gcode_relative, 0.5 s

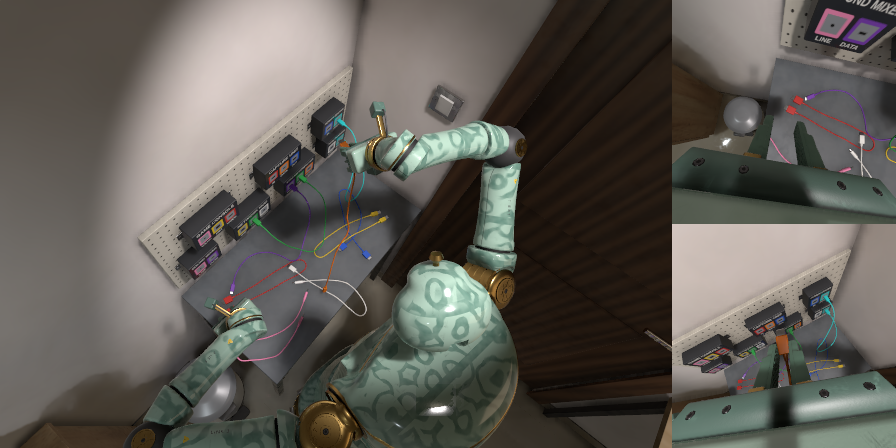R 470 -147 1384, 69 -7 -72, -10 -99 0, 15. L 426 257 991, 49 8 -87, 17 -99 1, 30. Base. Camera 103 288 2103, 29 -36 -89, -63 -77 11

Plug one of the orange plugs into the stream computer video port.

T1 G91 G1 X74.2 Y-43.7 Z-103.5 A1.4 B10.7 C1.0 S0.0
